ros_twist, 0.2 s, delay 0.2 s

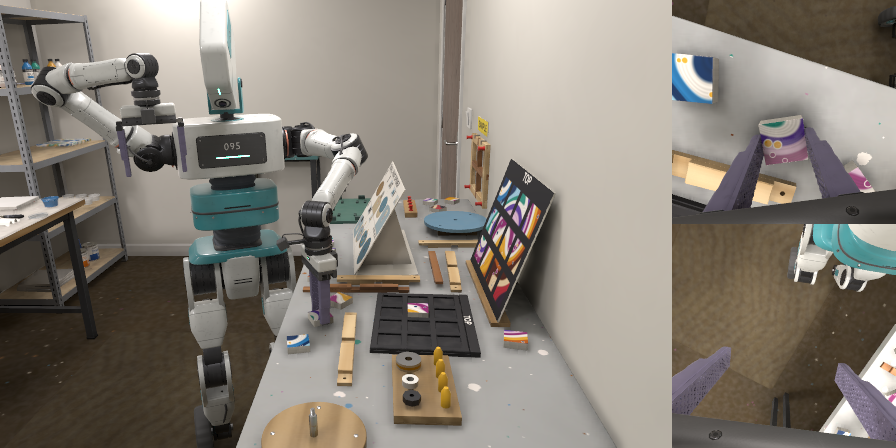R 307 -212 368, 0 0 -100, 0 100 0, 128. L 591 142 24, 0 -1 -100, -100 -8 0, 50. Base. Camera 1725 -128 633, -92 26 -31, 28 96 -4

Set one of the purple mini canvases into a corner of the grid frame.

right_twist: {linear: {x: 0.000, y: 0.000, z: 0.000}, angular: {x: 0.00, y: 0.00, z: 0.00}}
right_gripper: {position: 0.128}
left_twist: {linear: {x: -0.014, y: 0.066, z: 0.090}, angular: {x: -0.02, y: 0.02, z: 0.43}}
left_gripper: {position: 0.044}
cmd_vel: {linear: {x: 0.000, y: 0.000}, angular: {z: 0.00}}
